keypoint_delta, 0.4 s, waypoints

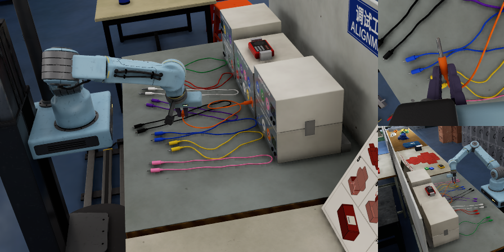R -118 791 1423, 3 92 40, 100 0 -9, 11. Base. Camera 889, -6 51 86, 99 11 0

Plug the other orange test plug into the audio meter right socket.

R528507455574501485542501462
